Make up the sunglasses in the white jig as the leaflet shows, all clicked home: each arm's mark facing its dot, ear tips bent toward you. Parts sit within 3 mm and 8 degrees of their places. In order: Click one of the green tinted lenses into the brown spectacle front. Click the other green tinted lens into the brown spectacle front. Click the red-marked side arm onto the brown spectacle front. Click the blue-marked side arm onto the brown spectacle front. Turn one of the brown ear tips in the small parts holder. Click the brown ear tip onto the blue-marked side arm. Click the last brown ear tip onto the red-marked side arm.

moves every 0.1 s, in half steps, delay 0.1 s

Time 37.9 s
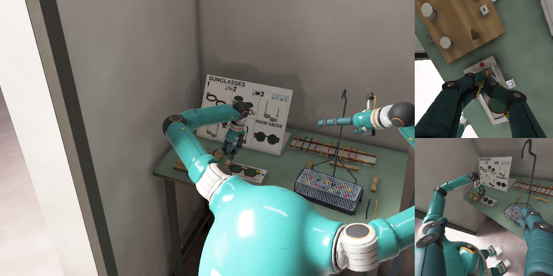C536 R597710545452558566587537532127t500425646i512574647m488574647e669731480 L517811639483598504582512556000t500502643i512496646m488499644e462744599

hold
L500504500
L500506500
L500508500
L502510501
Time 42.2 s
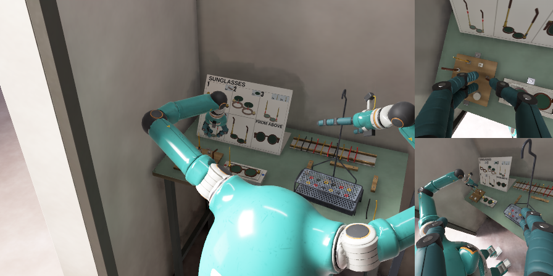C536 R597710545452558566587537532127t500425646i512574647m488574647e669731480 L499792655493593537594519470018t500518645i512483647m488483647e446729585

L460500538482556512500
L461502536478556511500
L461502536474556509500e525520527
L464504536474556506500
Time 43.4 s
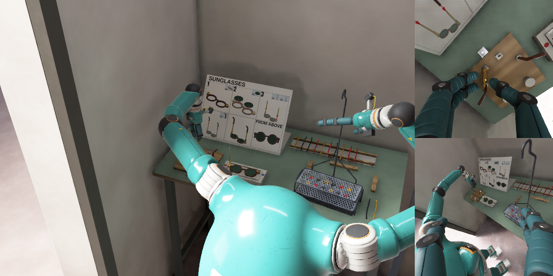C536 R597710545452558566587537532127t500425646i512574647m488574647e669731479 L481808672502600504531504405018t500518645i512483647m488483647e459744597

hold
L500500500
hold
Lt500496500i500504500m500505500
L500508500i500505500
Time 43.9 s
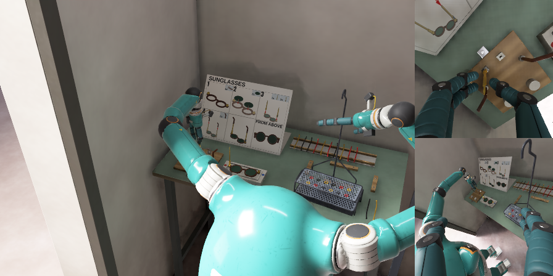C536 R597710545452558566587537532127t500425646i512574647m488574647e669731479 L481811672502600505531504405018t500518645i512483647m488483647e459745597

L499516497t500495500i500505500m500506500
L499512497501500498500t500495500i500505500m500506500
Lt500496500i500505500m500506500
Lt500495500i500505500m500506500
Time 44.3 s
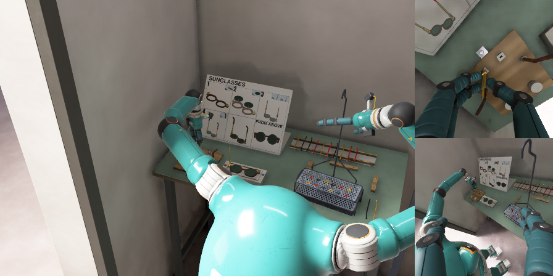C536 R597710545452558566587537532127t500425646i512574647m488574647e669731479 L481814671502600505531504405007t500513645i512488647m488489647e458746597

Lt500495500i500505500m500505500
Lt500495500i500505500
Lt500497499i500504499m500504499
L500498500t500487493i500511494m500511494
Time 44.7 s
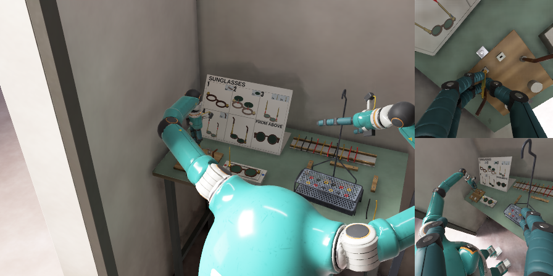C536 R597710545452558566587537532127t500425646i512574647m488574647e669731479 L481813671503600505531504405000t500507646i512494647m488495647e458745597

L500482500t500478487i500518490m500518490
L503464499500496500500t500476484i500520488m500520488
L520450492499486502500
L540452484497474501500t500479486i500520489m500518490
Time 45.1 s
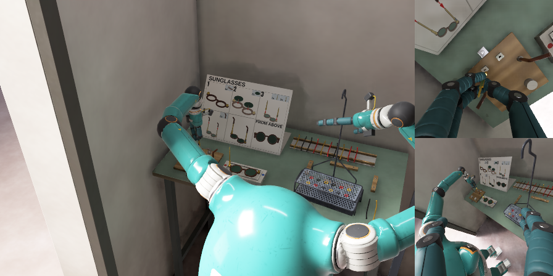C536 R597710545452558566587537532127t500425646i512574647m488574647e669731479 L481808671502600505534504406000t500503643i512496645m488500645e458744597

L563468478497458501500m500517490
L577486473498446503500
L585494468498442503500
L585496468498440503500
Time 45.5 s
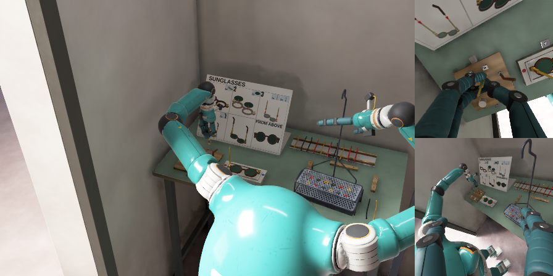C536 R597710545452558566587537532127t500425646i512574647m488574647e669731479 L496802666499600505562504422000t500502643i512496645m488500645e459741597

L582496464499438504500
L580496460501438503500
L575496457501440503500
L573496453501440503500e525498512
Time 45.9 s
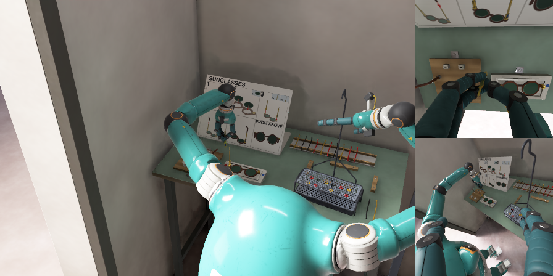C536 R597710545452558566587537532127t500425646i512574647m488574647e669731479 L513801657495600504590506457000t500502643i512496645m488500645e464742600

L571494449502440504500e527494511
L570494446502440504500
L567492441505440503500
L563500436505440503500
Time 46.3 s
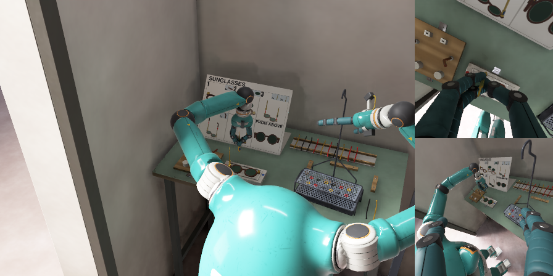C536 R597710545452558566587537532127t500425646i512574647m488574647e669730479 L529799646491599504600509501000t500502643i512496645m488500645e470741602

L561496435505440503500
L560496434505440503500
L557504437505442503500
L551516443505448503500
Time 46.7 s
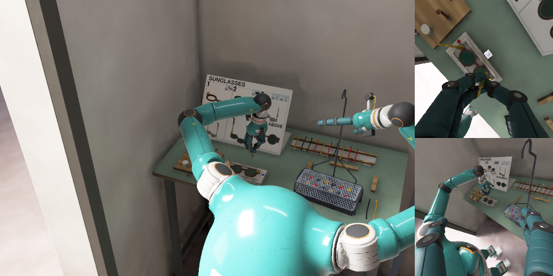C536 R597710545452558566587537532127t500425646i512574647m488574647e669731479 L541799632487599504589510544000t500502643i512496645m488500645e476742605

L532528464503468502500
L513534485502486501500
L502524497
hold
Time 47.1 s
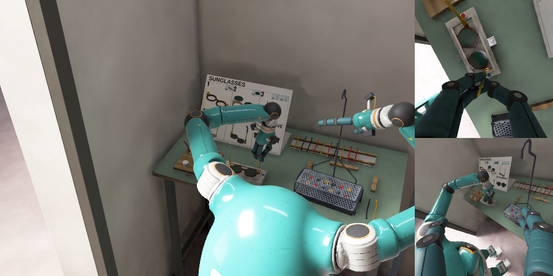C536 R597710545452558566587537532127t500425646i512574647m488574647e669731479 L547805625485599504578509561000t500502643i512496645m488500645e482745606

hold
hold
L501508503
L501516503501500503500
L501518503
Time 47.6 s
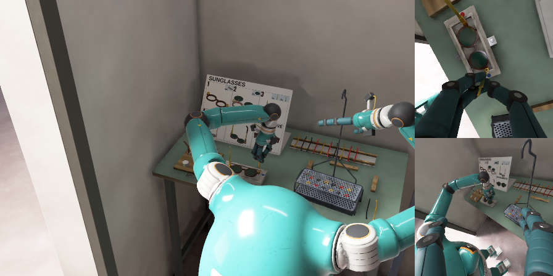C536 R597710545452558566587537532127t500425646i512574647m488574647e669731479 L547806625485599504579509561000t500502643i512496645m488500645e482746606

L501514503
L501508503
L500504500
hold
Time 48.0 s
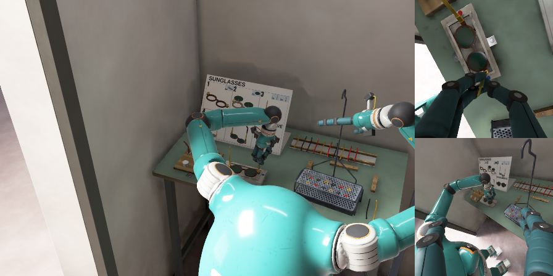C536 R597710545452558566587537532127t500425646i512574647m488574647e669731479 L547809626484599504578510561000t500502643i512496645m488500645e483747606

L500500500
hold
L500500500
L499504497
L499506497503502499500
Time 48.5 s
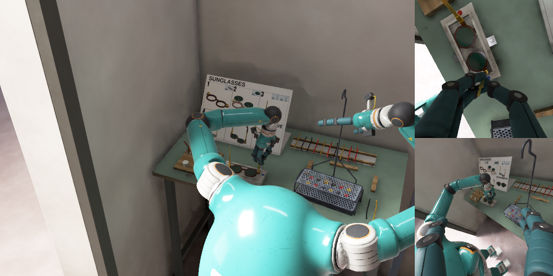C536 R597710545452558566587537532127t500425646i512574647m488574647e669731479 L547809625484599504578510561000t500502643i512496645m488500645e483747606

L500508500
L499510502500500500500
L500512500
L500510500
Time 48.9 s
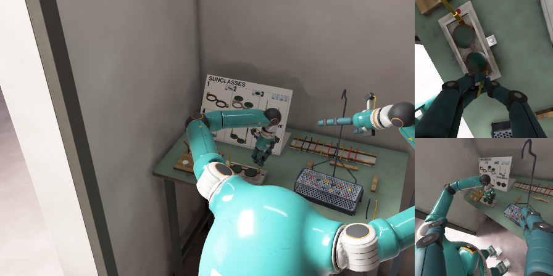C536 R597710545452558566587537532127t500425646i512574647m488574647e669731479 L547811625484599505579509561000t500502643i512496645m488500645e483748606

L500510500
L500514500
L500518500
L499520502
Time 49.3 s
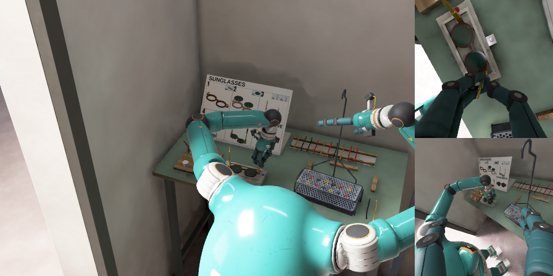C536 R597710544452558566587537532127t500425646i512574647m488574647e669731479 L548812625485599505579509561000t500501642i512496645m488500645e483749606

L497520501
hold
hold
L496512499
L497504498
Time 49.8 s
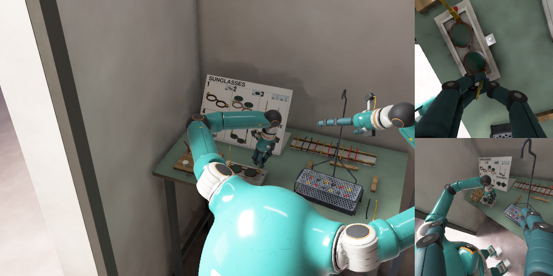C536 R597710544452558566587537532127t500425646i512574647m488574647e669731479 L548812626485599506579509561000t500501641i512496645m488501644e483749606

L497498498
L498496499
L498496499
hold
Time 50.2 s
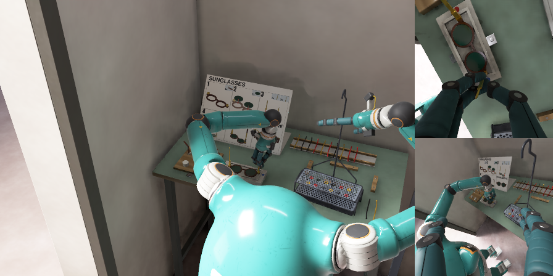C536 R597710545452558566587537532127t500425646i512574647m488574647e669731479 L547812625484599505579509561000t500501642i512496646m488501644e483749607

hold
hold
L500504500498502503500
L500508500495506504500t500481488i500519489m500515491
L500506500496508502500t500489493i500512493m500507495
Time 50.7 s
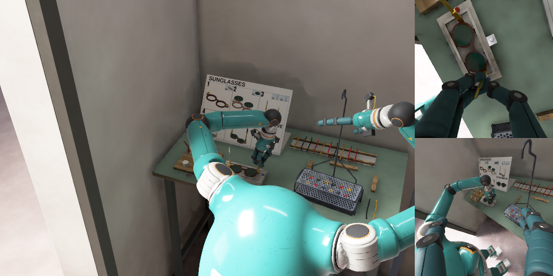C536 R597710545452558566587537532127t500425646i512574647m488574647e669730479 L547812625484599504579510560000t500501642i512496646m488501644e483749607

L499506502500508500500t500506500i500497498m500492500
L499506502500506500500t500518504i500487501m500483502
Lt500520504i500486501m500483502
Lt500518504i500486502m500487502
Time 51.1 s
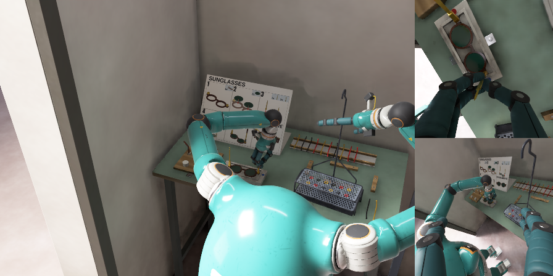C536 R597710545452558566587537532127t500425646i512574647m488574647e669731479 L547812625483598504582512556000t500503641i512493645m488497644e484749607

Lt500506501i500494501
L498496499t500504500i500496500m500494500
L498478499t500506500i500494500m500491500
L500454500i500494500
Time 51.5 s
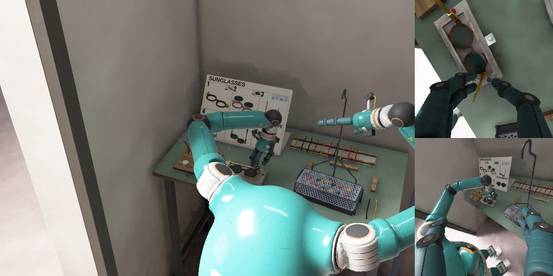C536 R597710545452558566587537532127t500425646i512574647m488574647e669730479 L547813625483598504582512556024t500522646i512480647m488482646e483749607

L500436500
L494430501501498498500t500501500
L475436512514484493500
L451450525528470488500
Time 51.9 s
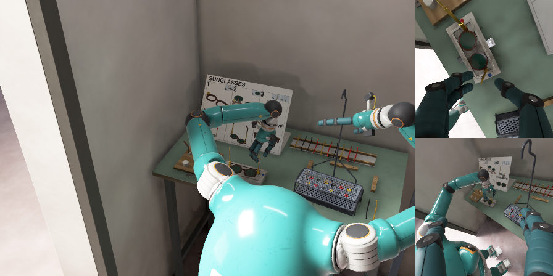C536 R597710545452558566587537532127t500425646i512574647m488574647e669730479 L547800626484599505582511556037t500528646i512474647m488474646e482744606

L437468532536462483500
L429484536535458480500
L423492542530454477500
L418492546522450474500
